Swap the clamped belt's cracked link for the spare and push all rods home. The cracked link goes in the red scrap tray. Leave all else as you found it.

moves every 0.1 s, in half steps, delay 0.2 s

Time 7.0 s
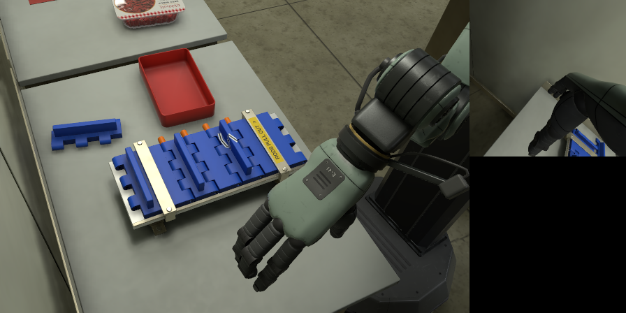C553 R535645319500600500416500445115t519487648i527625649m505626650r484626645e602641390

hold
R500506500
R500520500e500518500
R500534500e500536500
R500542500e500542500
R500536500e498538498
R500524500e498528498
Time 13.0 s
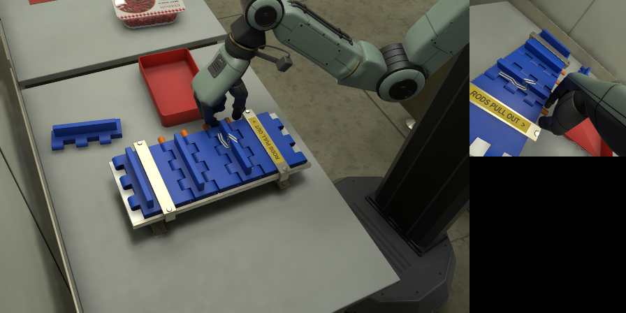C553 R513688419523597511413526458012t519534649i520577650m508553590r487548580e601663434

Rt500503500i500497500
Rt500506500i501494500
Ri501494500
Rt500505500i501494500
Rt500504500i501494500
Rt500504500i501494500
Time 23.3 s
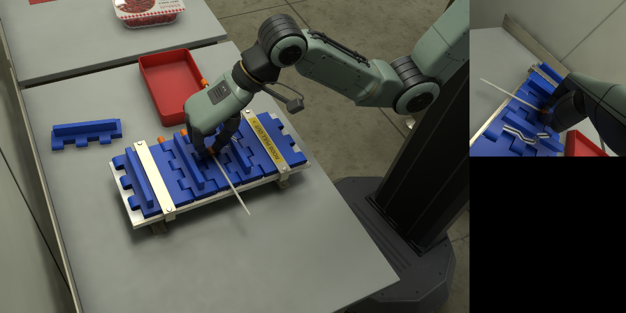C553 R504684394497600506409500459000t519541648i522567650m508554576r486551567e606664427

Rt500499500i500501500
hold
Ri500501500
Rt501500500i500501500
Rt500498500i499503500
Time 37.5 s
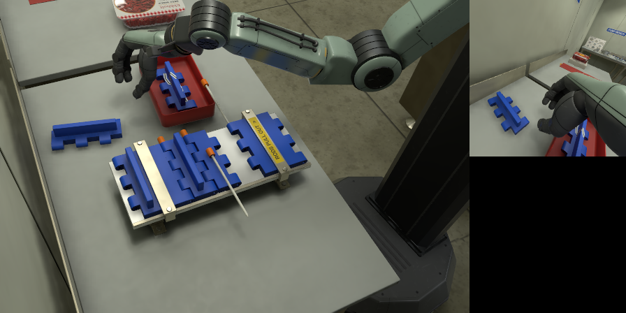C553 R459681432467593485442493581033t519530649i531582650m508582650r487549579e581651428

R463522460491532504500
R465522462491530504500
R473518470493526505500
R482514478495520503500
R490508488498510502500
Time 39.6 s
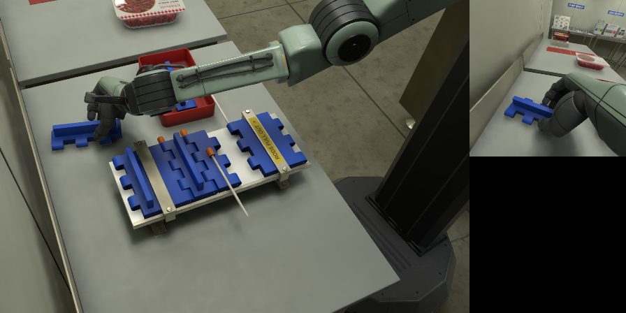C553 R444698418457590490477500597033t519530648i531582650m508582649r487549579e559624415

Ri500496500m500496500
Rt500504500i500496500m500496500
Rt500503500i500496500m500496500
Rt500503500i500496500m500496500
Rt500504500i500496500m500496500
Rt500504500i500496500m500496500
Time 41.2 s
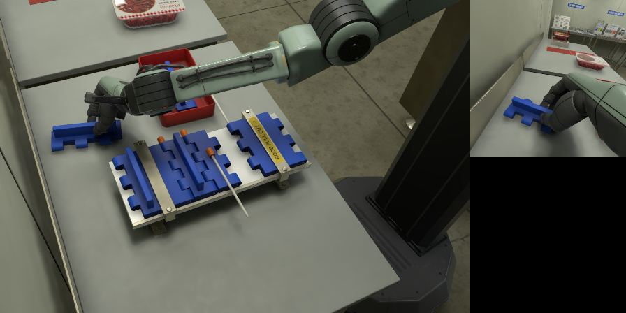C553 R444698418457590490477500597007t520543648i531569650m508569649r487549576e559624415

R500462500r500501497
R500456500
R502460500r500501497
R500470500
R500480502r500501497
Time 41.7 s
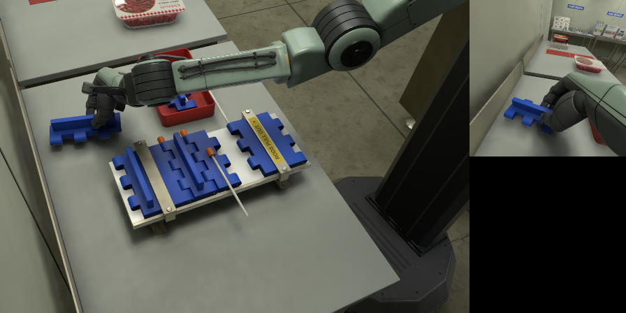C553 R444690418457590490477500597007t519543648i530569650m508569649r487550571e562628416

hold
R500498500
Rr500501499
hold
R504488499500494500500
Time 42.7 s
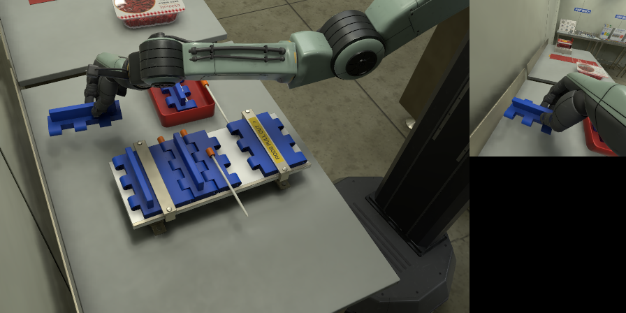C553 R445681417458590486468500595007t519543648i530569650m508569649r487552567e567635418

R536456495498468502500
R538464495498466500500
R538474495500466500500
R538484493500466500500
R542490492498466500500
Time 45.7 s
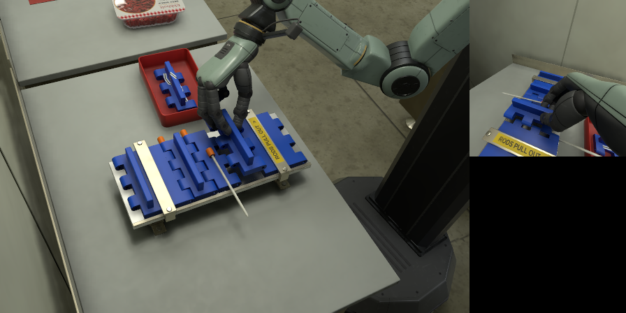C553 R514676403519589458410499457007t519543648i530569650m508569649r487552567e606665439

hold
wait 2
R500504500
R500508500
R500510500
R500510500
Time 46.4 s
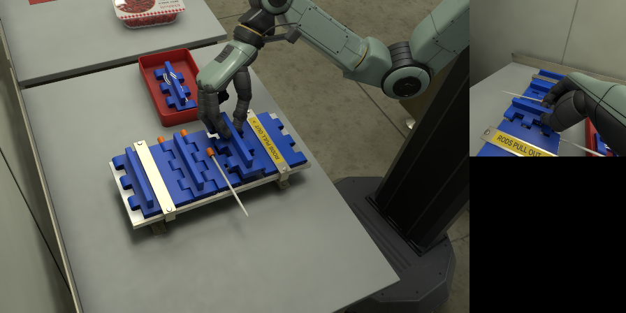C553 R514678403519589458410499457007t519543648i530569650m508569649r487552567e607665439

R502510500
R502508500
R500508500
R500510500
R500510500
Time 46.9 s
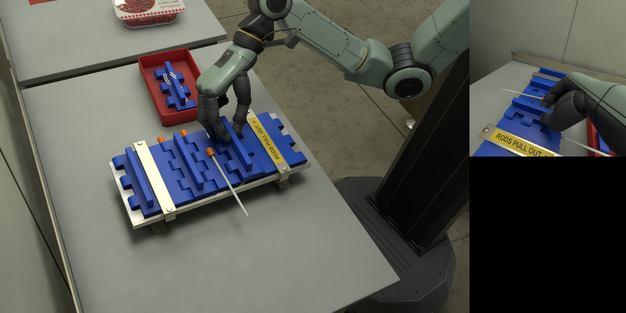C553 R514681403519589458410499457007t519543648i530569650m508569649r487552567e608665439

R500508500
R500504502
hold
R502500500
hold
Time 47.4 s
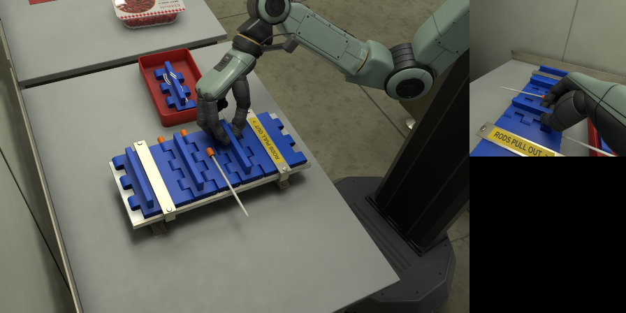C553 R514683403519589458410499457007t519543648i530569650m508569649r487552567e608666439

R500500500t502516495i499491497m500493498
Rt501507498i499496499m500497499
Rt500499500i500501500m499500500
Rm500501500
Ri500501500
Rt500500499i500501500m500501500
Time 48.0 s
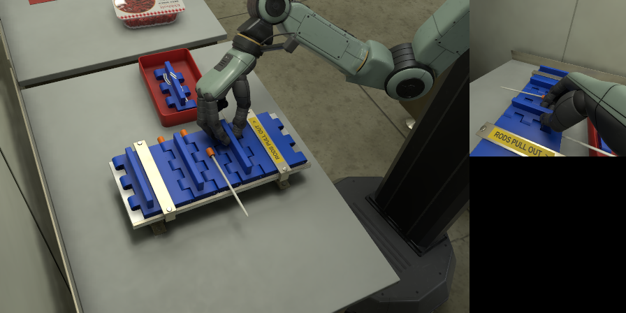C553 R514683403519589458410499457009t519541648i531570650m507569649r487552567e608666439

Rt500498500i500502500m500502500
Rt500494500i500506500m500507500r500499502
Rt500494501i500506500m500508500r500499506
Rm500505500r500499506
Ri500502500r500499507
Rr500499506
R500498500r500498505
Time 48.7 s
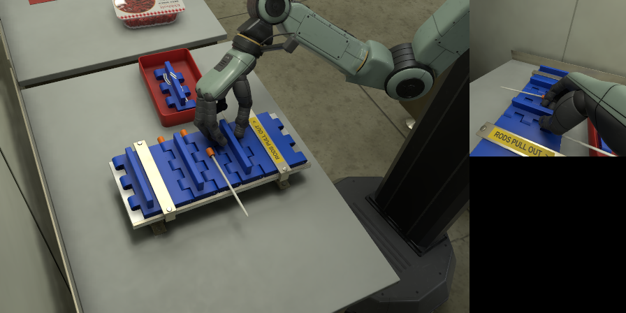C553 R514683403519589458410499457024t519535649i531577650m508578649r487550573e608666439

R500486500r500499503
R500472498
R502460488504498503500
R503454474509498504500
R507466454517498507500
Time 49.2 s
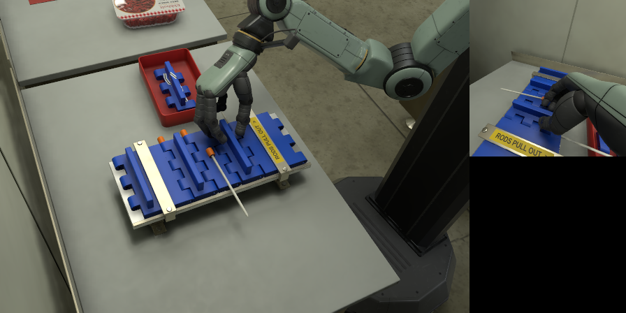C553 R514680403519589458410499457025t519534649i531577650m508578649r487548579e607665439

R509484434524498513500
R511496425528498514500
R511498423528498514500
R511498423528498514500
R511498425528498514500
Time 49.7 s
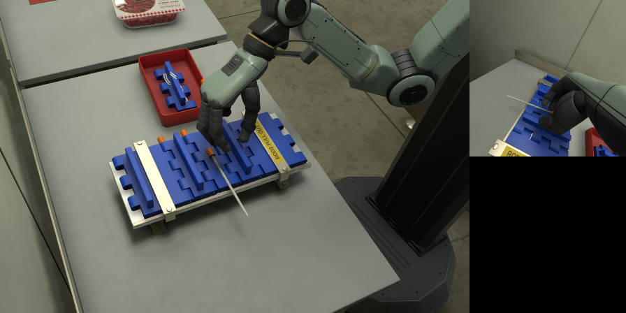C553 R516673388510597478411499455025t519534649i531577650m508578649r487548579e607665429

R509500433524496513500
R509500443520498510500
R506500458515498507500
R503500472509498506500
R503500486506500503500
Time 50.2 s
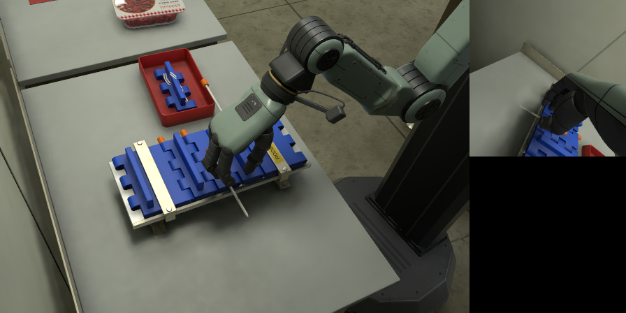C553 R518673370499600502411500454025t519534649i531577650m508578649r487548579e607663419

hold
hold
R500520502498498500500
R502536502498496500500
R502540502
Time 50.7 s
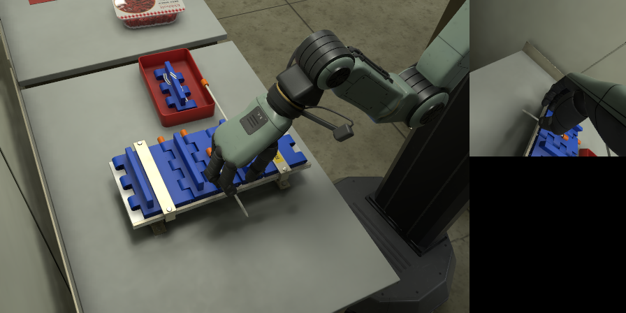C553 R518673368497600505412500453025t519534649i531577650m508578649r487548579e608664418

R502536500500498500500
R502534500
R500528500
R500522500
R502516500
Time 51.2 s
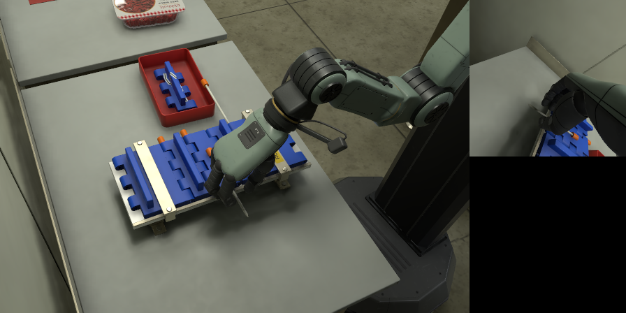C553 R519684368497600505413500451025t519534649i531577650m508578649r487548579e612665420

hold
hold
hold
hold
Rt500503500i500498500m500499500
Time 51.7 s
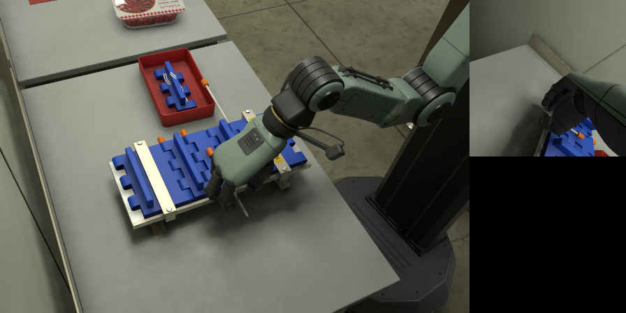C553 R519686368497600505413500451025t519534649i531577650m508578649r487548579e613666421

Rt500506500i500495500m500496500
hold
Rt500505500i500495500m500496500
Rt500505500i500495500m500496500
Rt500505500i500495500m500496500
Rt500505500i500495500m500496500
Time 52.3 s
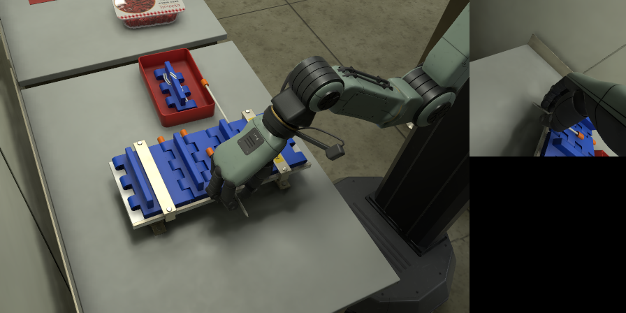C553 R519686368497600505413500451013t519541649i531572650m508573649r487548579e613666421

Rt500505500i500495500m500496500
Rt500505500i500494500m500496501
Rt500501499i500499499m501500500
Rt501506498i499497499m500499499
Rt501512496i499496498m500497497r500500497
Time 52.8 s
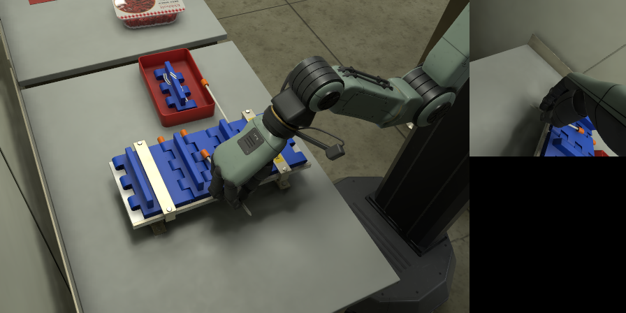C553 R519686368497600505413500451002t519545650i531565651m508568651r487548579e613666421

Rt502514495i498494497m499494497r500500496
R500494500
R500486500i498493498r500500497
R500482500r500500497
R500484500r500500497
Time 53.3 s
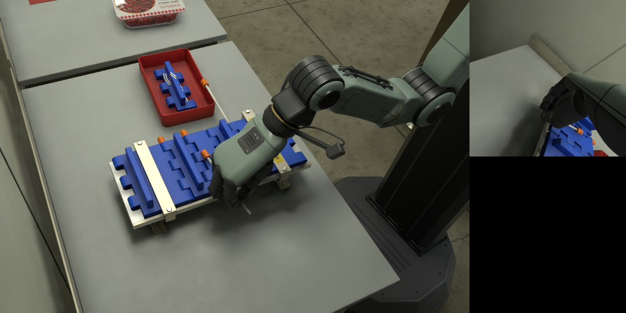C553 R519685368497600505413500451000t519548648i530566650m508568649r487549575e612666420

Ri499492497r500501497
Rr500501497
R500500500
Rr500501497
R500496502
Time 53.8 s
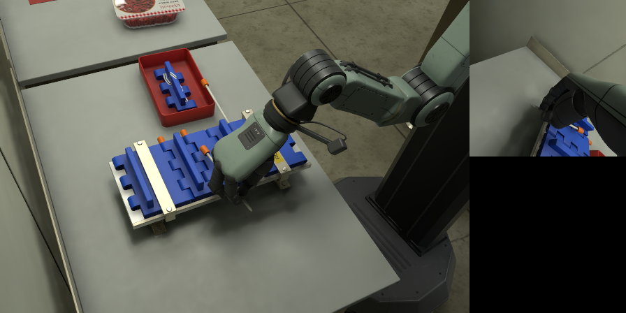C553 R519683368497600505413500451000t519547648i531565650m508568649r487550570e612665420

R496476507
R492458519r500502499
R484462542500502500500
R475478566498506500500
R468490581496508497500
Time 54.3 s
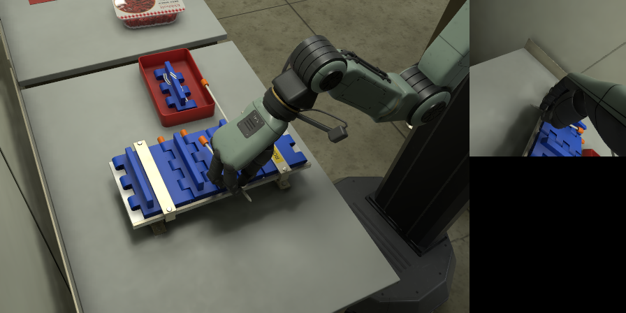C553 R517676373497600505412500452000t519547648i531565650m508568649r487552568e608664420

R465496587496508497500
R464500589498508500500
R466500591498508500500
R466500591498508498500
R464500591498508498500
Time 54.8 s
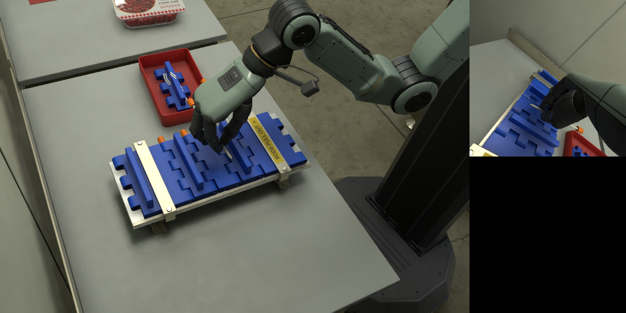C553 R507675397499600501409499458000t519547648i531565650m508568649r487552568e604664428

R464502589498508500500
R467508583498508500500
R474520568498508500500
R482532549498506500500
R490544529
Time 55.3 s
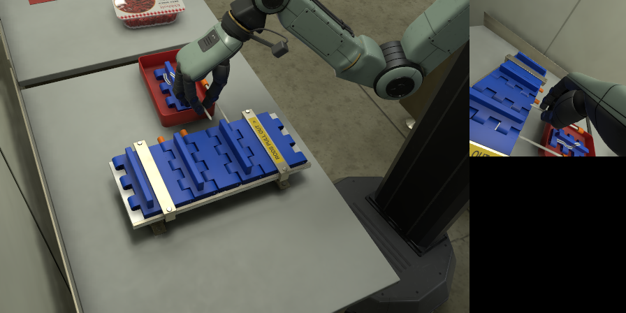C553 R498677420501600498406500465000t519547648i531565650m508568649r487552568e599662436

R493550515
R499544504
R503530494
R506516489
R506504489
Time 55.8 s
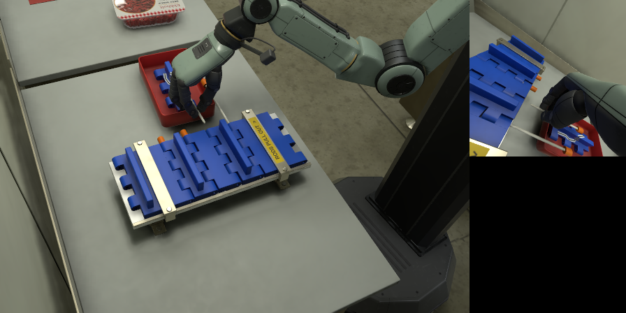C553 R497688424501600498406500466000t519547648i531565650m508568649r487552568e603663438

R504498493
hold
hold
hold
hold
R501500496
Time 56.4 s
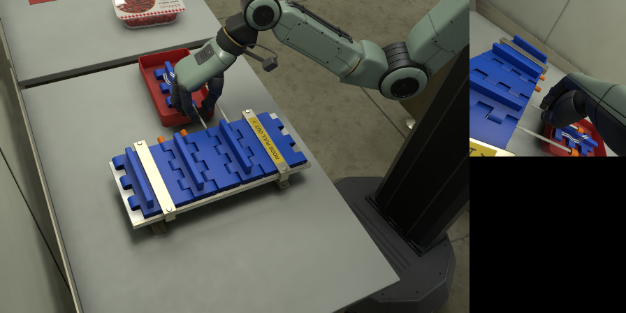C553 R498689423501600498406500466000t519547648i531565650m508568649r487552568e604664437

R502500492
R504500491
R506500491
R506500491
R504500491
R504500491
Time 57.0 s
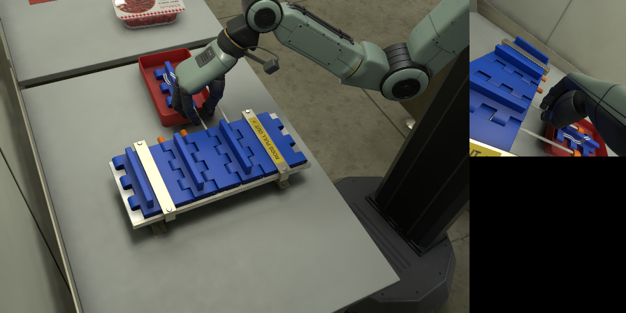C553 R499689420501600498406500466000t519547648i531565650m508568649r487552568e605664436

R506500491
R506500489
R504500489
R504500491
R506500491
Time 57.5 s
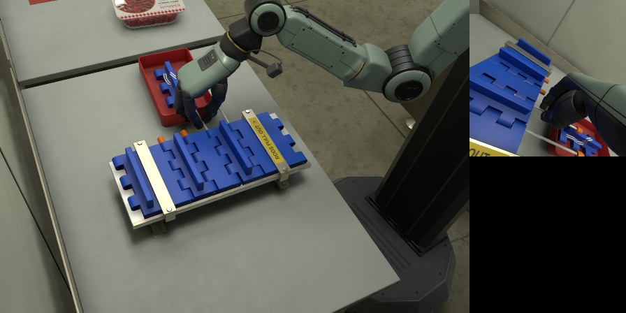C553 R500689418501600498406500466000t519547648i531565650m508568649r487552568e606665436

R504500493
hold
R500500498
hold
hold
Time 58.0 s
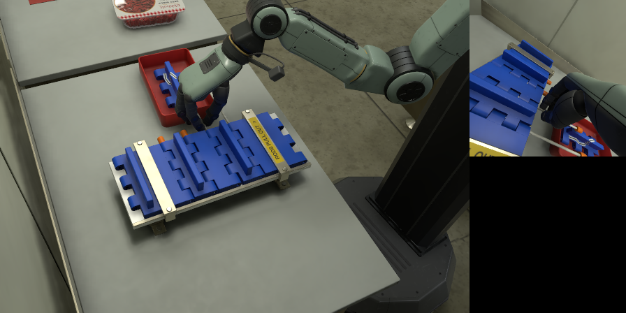C553 R500689416501600498406500466000t519547648i531565650m508568649r487552568e606665435

Rt502506499i499496499m500497499
Rt500501500i500499500m500499500
Rt500499500i500501500m500501500
hold
Rt500500499i500501499m500501499
Rt500499500i500502500m500502500
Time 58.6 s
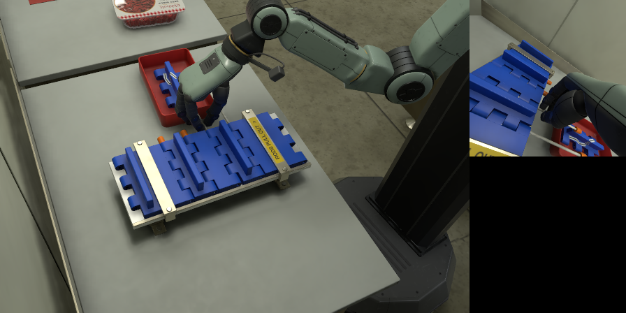C553 R500689416501600498406500466003t519545649i531566650m508569650r487552568e606665435

Rt500495500i500506500m500505500r500500501
Rt501494500i500506500r500498505
Rt501496500r500499506
Rm500500501r500499506
Rm500499500r500499506
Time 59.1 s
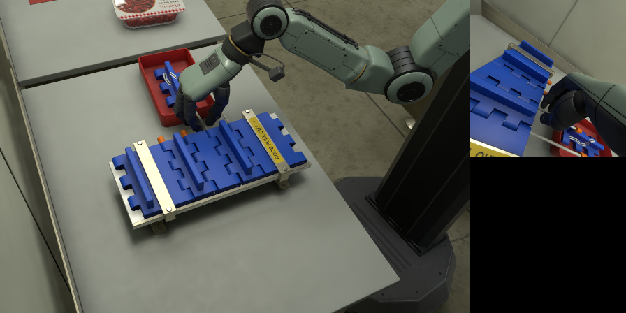C553 R501689416501600498406500466012t519541649i531571650m508573649r487552569e606665435

Rr500498505
R500488502m500499500r500498504
R498472508
R497462526
R497464555500498500500
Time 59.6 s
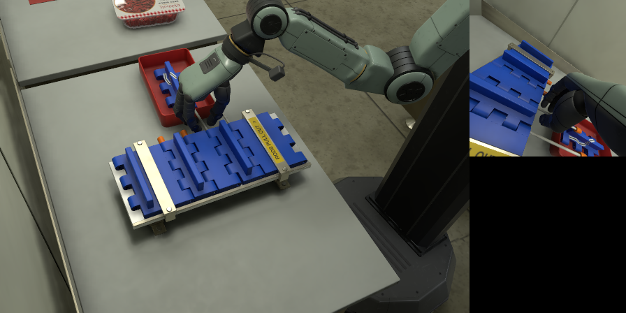C553 R500688416501600498406500466014t519540649i531573650m508573650r487549578e606665435

R497474579502494500500
R495486597502492500500
R498496604500492500500
R498500604502492500500
R498502595502494500500
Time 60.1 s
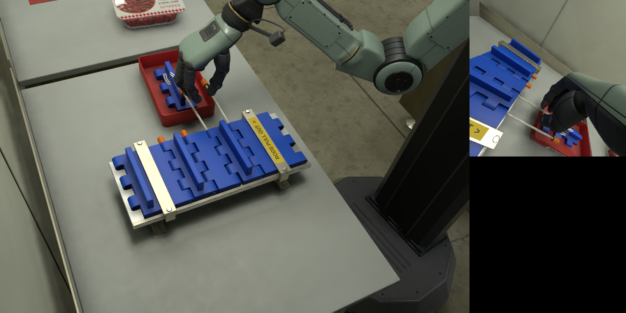C553 R499680436500600499407499462014t519540649i531573650m508573650r487548579e601662444

R499508579502494500500
R499520555
R500534529
R502538509
R502532500
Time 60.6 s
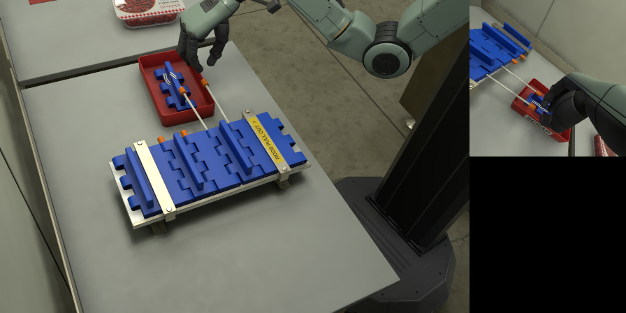C553 R499683458499600500410499457014t519540649i531573650m508573650r487548579e600661451

R500520498
R500508498
hold
hold
R506500489
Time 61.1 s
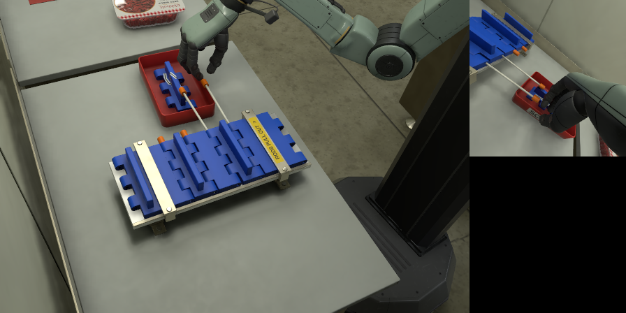C553 R499690458500600500410500457014t519540649i531573650m508573650r487548579e601662450

R513500476
R517500465
R521498455
R525498446
R528498438
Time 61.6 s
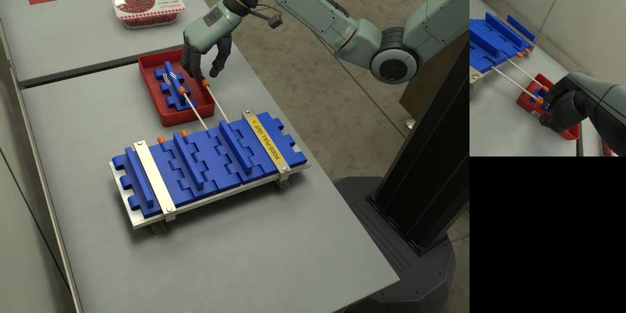C553 R502689453499600500409499458014t519540649i531572650m508573650r487548579e605664447

R532500433
R532500429
R534500429
R532500433
R525500446i501501501
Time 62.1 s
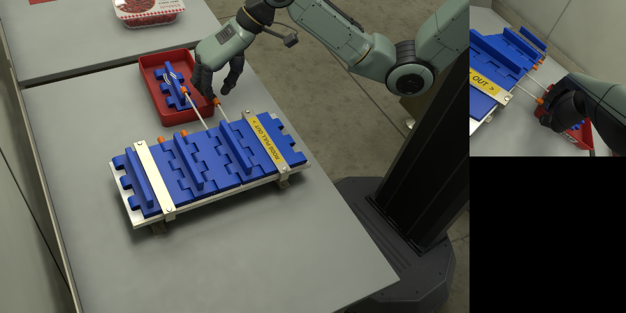C553 R509689437499600500409499458014t519540649i530572650m508573650r487548579e614667441

R520500459
R514500472
R507502483
R497500506
R486500530
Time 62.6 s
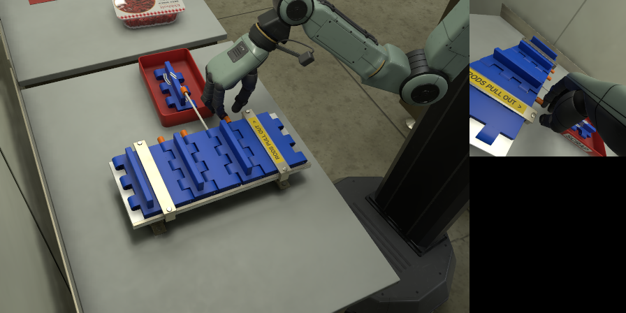C553 R515689426499600500409499458014t519540649i531573651m508573650r487548579e618668438

R472500558i500500499
R462500578
R458500590
R456500589
R459498584
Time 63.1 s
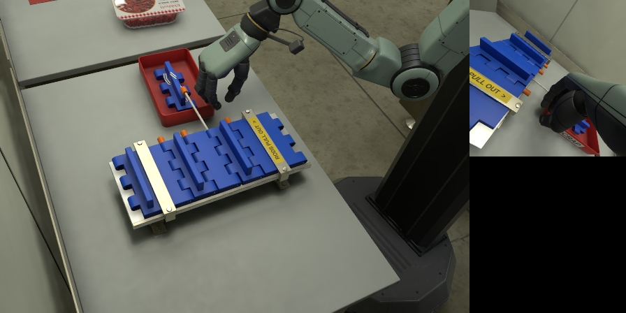C553 R509689437500600500410500457014t519540649i531573650m508573650r487548579e612667442

R459498571
R455500542
R453502511
R453504489
R458504477502500500500
